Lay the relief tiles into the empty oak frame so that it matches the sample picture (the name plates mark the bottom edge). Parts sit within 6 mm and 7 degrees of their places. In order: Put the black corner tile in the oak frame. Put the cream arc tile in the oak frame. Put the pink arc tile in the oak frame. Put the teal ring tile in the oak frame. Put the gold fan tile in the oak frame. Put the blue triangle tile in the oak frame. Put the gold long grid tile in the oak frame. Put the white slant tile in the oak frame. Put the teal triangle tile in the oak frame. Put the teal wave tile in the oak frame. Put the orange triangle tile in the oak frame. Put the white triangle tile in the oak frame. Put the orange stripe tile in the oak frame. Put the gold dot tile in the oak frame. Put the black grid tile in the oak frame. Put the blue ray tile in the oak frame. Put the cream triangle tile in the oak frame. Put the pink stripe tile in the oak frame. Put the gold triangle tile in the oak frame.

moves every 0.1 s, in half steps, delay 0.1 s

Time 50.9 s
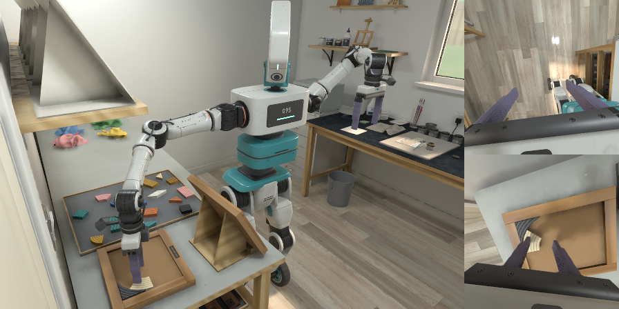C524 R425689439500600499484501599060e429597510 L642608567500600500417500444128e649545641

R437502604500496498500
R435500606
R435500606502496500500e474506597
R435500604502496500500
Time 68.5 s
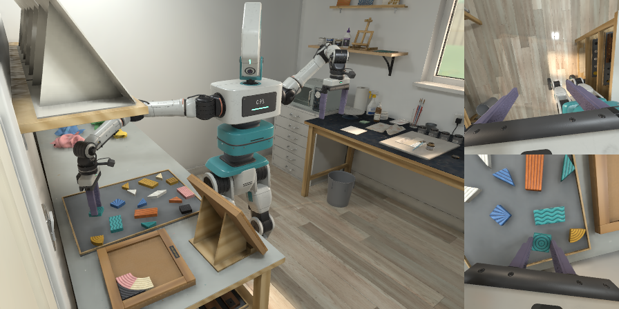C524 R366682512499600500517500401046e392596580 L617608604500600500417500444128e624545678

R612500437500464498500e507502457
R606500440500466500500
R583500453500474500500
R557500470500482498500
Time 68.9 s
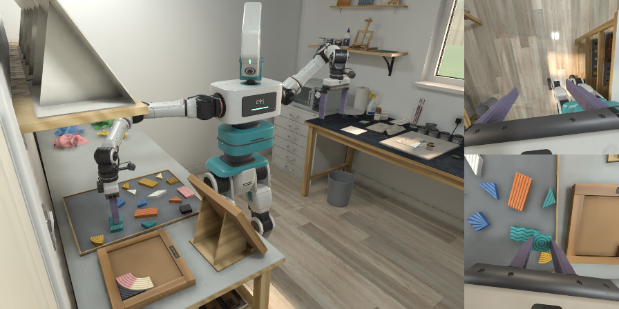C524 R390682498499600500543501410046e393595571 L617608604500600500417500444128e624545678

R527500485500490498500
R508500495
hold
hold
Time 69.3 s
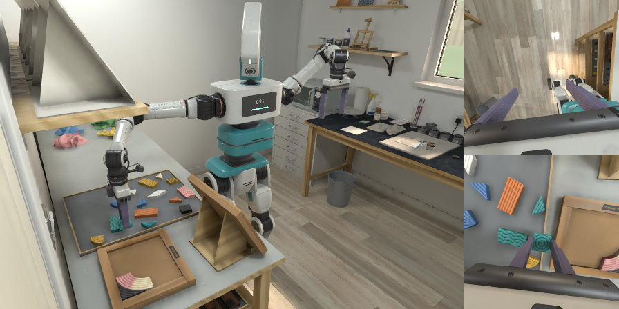C524 R398682494500600500551501414046e395595566 L617608604500600500417500444128e624545678

B504500500
B515500500
B530500500
B543500500
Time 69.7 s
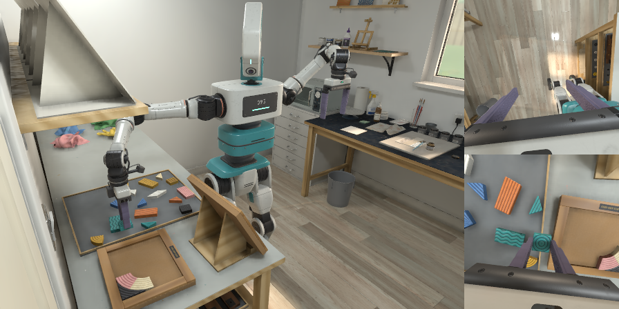C524 R401682489500600500551500414046e398595561 L620608599500600500417500444128e628545673

B551500500
B555500500
B555500500
B549500500
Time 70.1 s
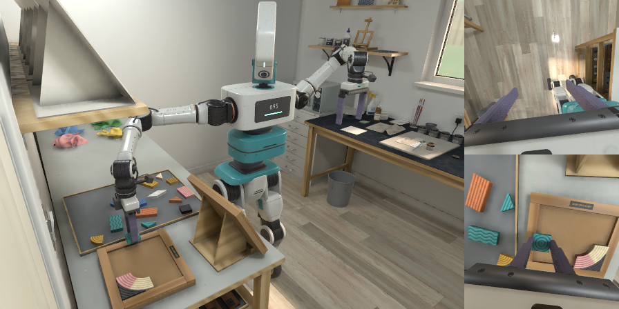C524 R413682472500600500551500414046e408595547 L632608581500600500417500444128e638545658

B539500500
B525500500
B511500500
hold
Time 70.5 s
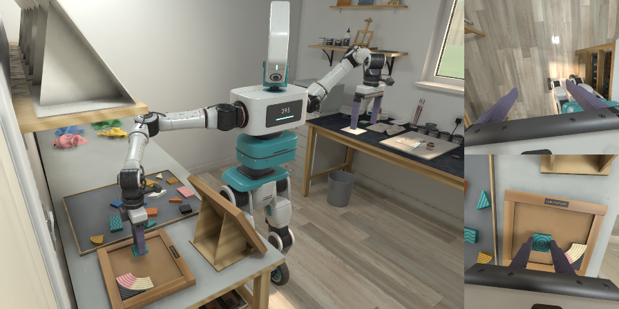C524 R422682458499600501551501414046e418595531 L641608568500600500417500444128e648545643

hold
hold
hold
hold
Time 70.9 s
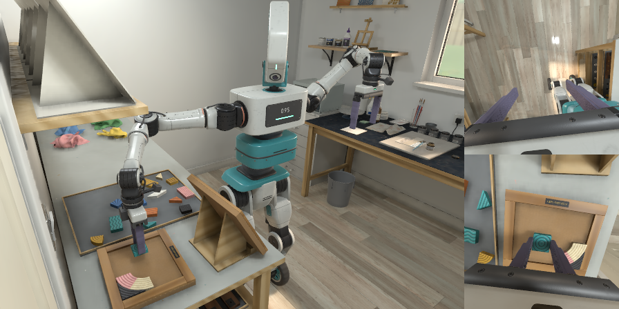C524 R421682459500600500551500414046e418595531 L641608568500600500417500444128e648545643

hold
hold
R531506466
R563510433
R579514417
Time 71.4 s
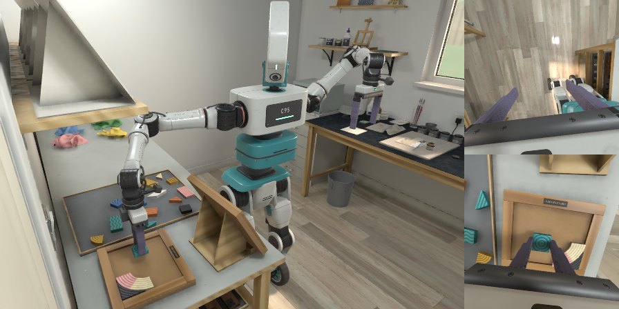C524 R424683456500600500551500414046e419595528 L641608569500600500417500444128e648545643

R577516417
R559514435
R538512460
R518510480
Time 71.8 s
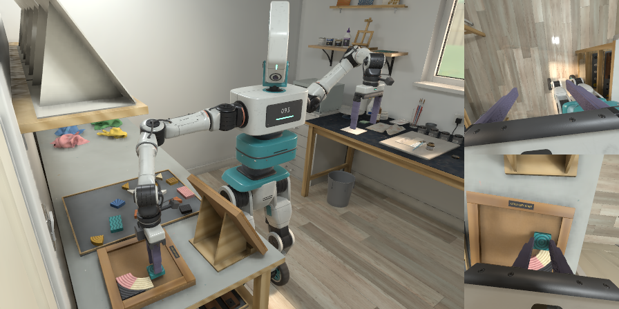C524 R440686439499600501551501414036e429597510 L641608568500600500417500444128e648545643

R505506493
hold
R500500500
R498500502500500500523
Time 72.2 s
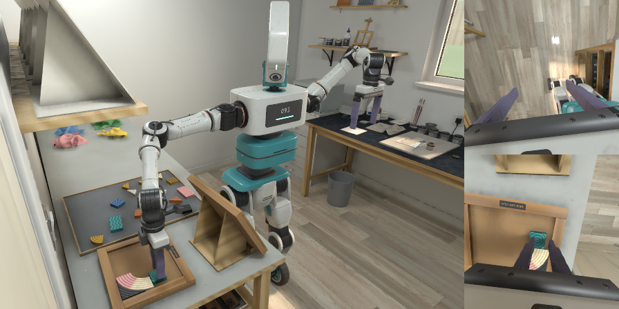C524 R442687437499600500551501414036e431597507 L641608568500600500417500444128e648545643

R494500505
R493500509
R491500509498500498500
R491500509
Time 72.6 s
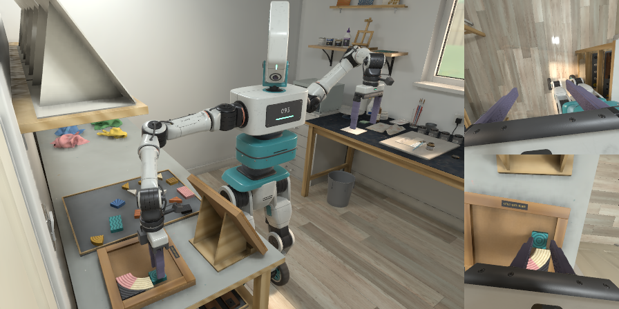C524 R441688438500600500551500414055e431597508 L641608568500600500417500444128e648545643

R493500507
R496500504
R498500502
hold
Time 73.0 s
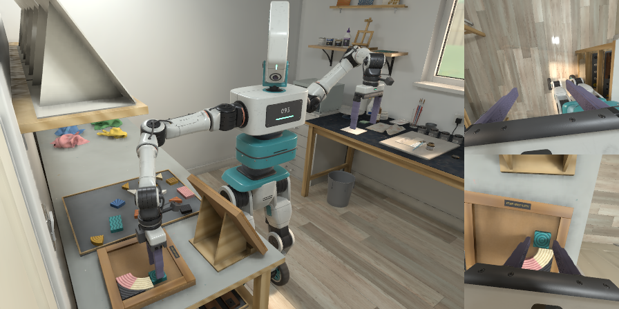C524 R440688439500600500551499414059e429597510 L641608568500600500417500444128e648545643

hold
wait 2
R500518498
R502532498
R502526498
